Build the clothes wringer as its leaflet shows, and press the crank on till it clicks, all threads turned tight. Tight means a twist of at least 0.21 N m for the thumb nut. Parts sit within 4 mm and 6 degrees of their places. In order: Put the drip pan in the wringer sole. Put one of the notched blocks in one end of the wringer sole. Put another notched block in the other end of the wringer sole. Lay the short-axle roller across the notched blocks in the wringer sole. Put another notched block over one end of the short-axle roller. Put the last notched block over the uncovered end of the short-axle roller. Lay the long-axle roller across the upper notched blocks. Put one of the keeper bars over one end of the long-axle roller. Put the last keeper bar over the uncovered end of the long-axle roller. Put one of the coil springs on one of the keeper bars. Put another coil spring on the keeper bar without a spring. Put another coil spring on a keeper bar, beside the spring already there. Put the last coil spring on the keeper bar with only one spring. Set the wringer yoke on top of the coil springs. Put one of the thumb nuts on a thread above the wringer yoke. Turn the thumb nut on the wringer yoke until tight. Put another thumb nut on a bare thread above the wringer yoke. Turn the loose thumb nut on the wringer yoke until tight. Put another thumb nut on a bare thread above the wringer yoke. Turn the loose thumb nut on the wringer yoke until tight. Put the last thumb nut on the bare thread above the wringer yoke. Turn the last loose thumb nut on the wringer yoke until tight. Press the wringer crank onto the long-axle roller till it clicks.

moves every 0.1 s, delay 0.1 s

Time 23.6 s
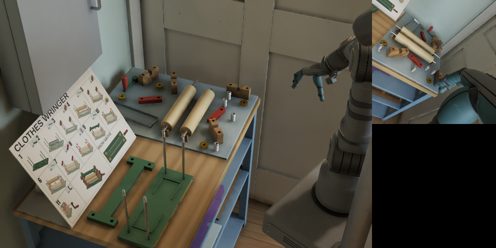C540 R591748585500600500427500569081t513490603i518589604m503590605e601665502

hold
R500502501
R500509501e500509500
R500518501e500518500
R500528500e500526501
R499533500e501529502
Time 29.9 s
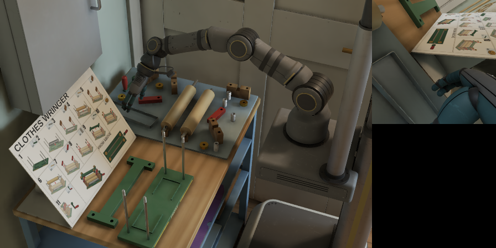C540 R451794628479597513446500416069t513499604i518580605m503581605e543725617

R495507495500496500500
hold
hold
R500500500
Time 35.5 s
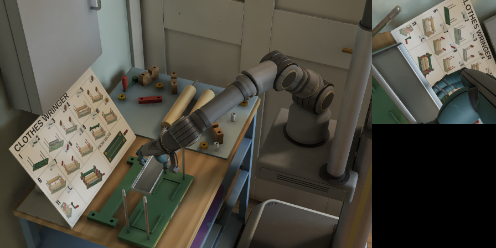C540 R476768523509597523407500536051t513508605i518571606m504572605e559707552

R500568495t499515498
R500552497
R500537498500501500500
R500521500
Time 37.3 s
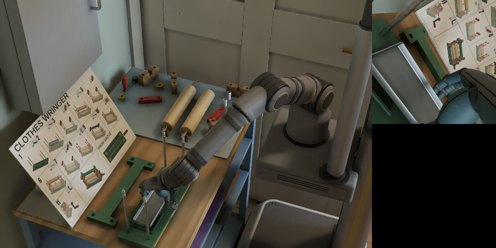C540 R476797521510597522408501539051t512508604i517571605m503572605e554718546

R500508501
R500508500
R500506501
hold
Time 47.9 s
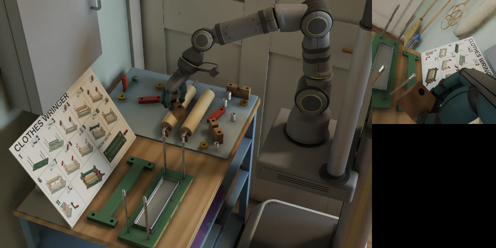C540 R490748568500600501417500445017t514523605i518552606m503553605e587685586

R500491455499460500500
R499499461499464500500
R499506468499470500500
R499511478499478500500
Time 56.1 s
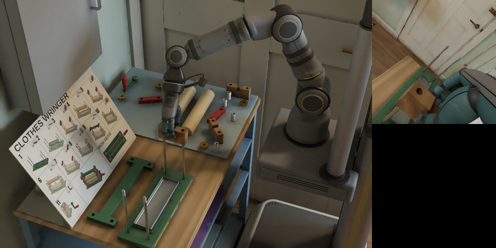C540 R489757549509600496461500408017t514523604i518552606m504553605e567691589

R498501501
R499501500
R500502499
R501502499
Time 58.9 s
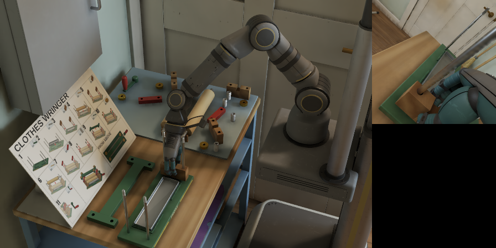C540 R489795549507600498461501408017t514523604i518552606m504553606e553700593

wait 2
Rt500511497i499492497
R500499501t500504499i500497499m500499499
R500496501t500499500i500501500m500501500
R500491501t500499500i500501500m500501500
R500483501t500498500i500502500m500502500
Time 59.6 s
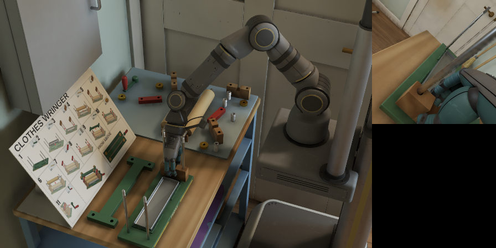C540 R489795549507600499461501408020t513521604i518554606m504554606e553701593

R500475500t500498500i500502500m500503500
R500466500t500495500i500507500m500507500
R500460500t500490500i500512500m500511500
R500454502t500490500i500512500m499511500
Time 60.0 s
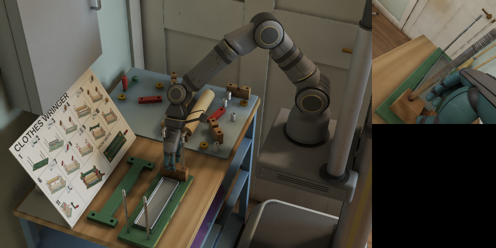C540 R489788549507600499461501408028t513518604i518558606m504559606e556698592

R500450504t499493500
R500445507500501500500
R500440511500503500500
R500438519500505500500
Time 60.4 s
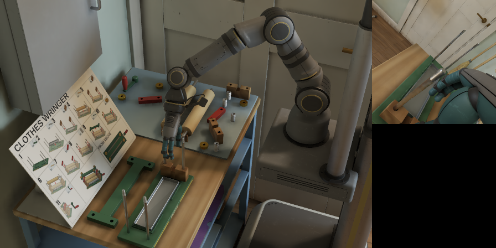C540 R489773550507600499460501408046t513510604i518568606m503568606e562694591

R500440527500507500500
R500451538500510501500
R499466548500513501500
R499486560500516501500
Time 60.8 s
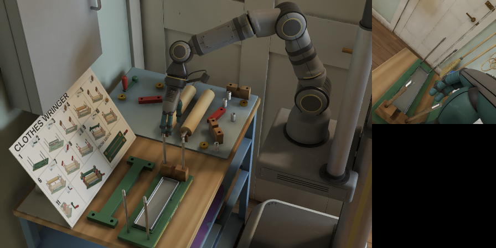C540 R489755558506600498453501412046t512509604i518568606m503568606e570690590

R498503568500518500500
R498515573500520500500
R498520576501520501500
R498523577501521501500
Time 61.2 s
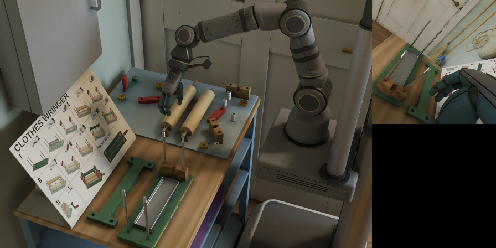C540 R488756578505600497438501422046t512509604i518568606m503568606e575688592

R498524577501521501500
R499525577501521501500
R499524577501521501500
R499525577502521501500
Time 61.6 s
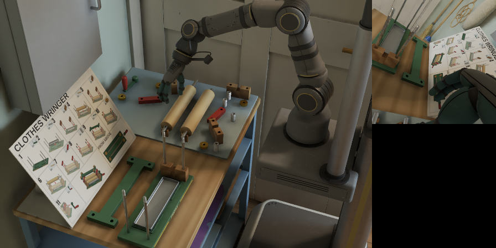C540 R488763601503600497422500438046t512509604i518568606m503568606e574689596

R498524577502521501500
R498524576502521501500
R498525576501521501500
R498525576501521501500
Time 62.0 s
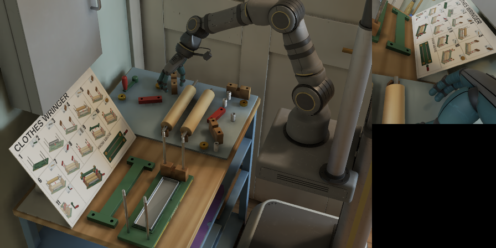C540 R487770625501600498410500456046t512509604i518568606m503568606e571692603

R498525576501521501500
R498526576502520500500e482522526
R499527573502520500500e482524526
R499529565502518500500e483525525
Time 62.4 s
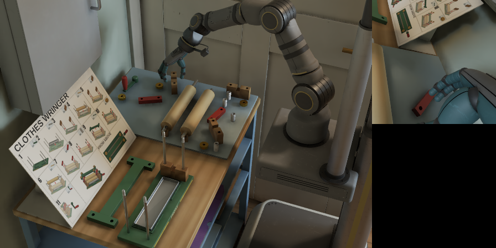C540 R487778648501600498403500477046t512509604i518568606m503568606e566697611

R499528555501515501500e486524523
R499525541501511501500
R499520527501508501500
R499514515
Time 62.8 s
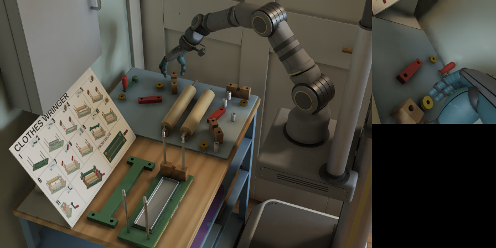C540 R486786664500600499400500492046t512509604i518568606m503568606e561705619

hold
hold
hold
hold
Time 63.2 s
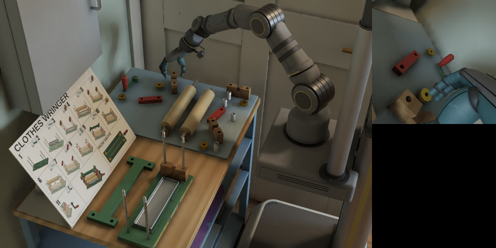C540 R486789667500600500400500495046t512509604i518568606m503568606e560707621

hold
hold
R500499499
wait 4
R500505500t500506500i500495500m500494500
R500511500
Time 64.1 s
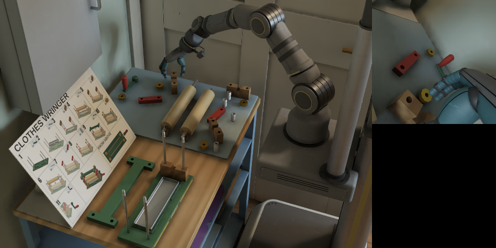C540 R486789667500600500400500495046t512510604i518568606m503568606e560707621

R500518500t500506500i500495500m500494500
R501521500t500505500i500493500m500494500
R501519500t500504500i500493500m500494500
R500515500t500504500i500493500m500494500
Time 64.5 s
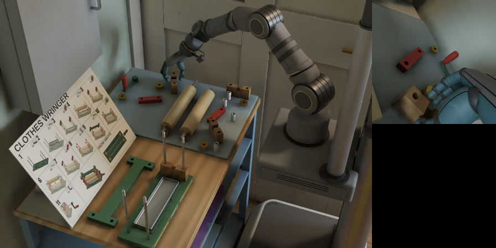C540 R486794667500600500400500495031t513517605i518561606m503560606e560709622

Rt500504500i500492500m500494500
Rt500504500i500492500m500494500
Rt500505500i500492499m500494499
Rt500501500i500497499m500494499
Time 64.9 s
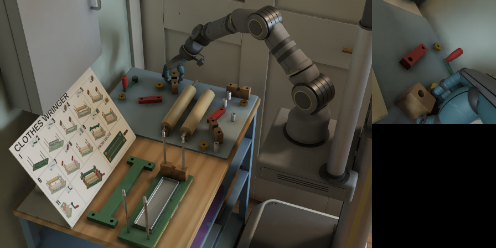C540 R486797667500600500400500495020t513520605i518552606m503553606e559710623

Rt500504499i500495498m500499499
Rt501510498i500493498m500498499
Rt501516496i499491497m500497498
Rt501516496i499490497
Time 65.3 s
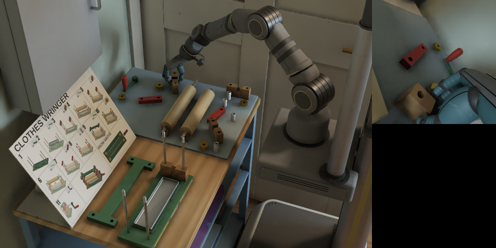C540 R486797667500600500400500495018t513520605i518551606m503552605e559710623

R500497500t501516496i499489497m500495499
R500492500m500495498
R501482495
R501471488t502515496i499489496
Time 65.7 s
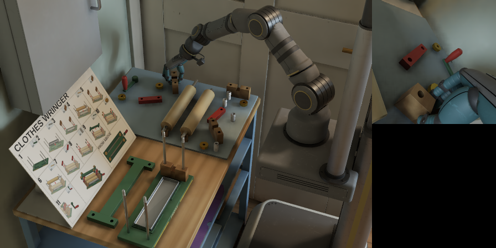C540 R486796667500600500400500495017t512521605i518550606m503551605e559710623

R501461475500499500500
R502454462500498500500
R503453446500496500500
R504455433500494500500
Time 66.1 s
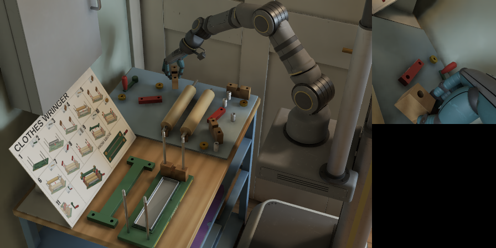C540 R486785659500600500400500494017t513521605i517550606m503551605e562703617

R504460424500492500500
R504463419499489499500
R504466416499486499500
R505467415499483499500
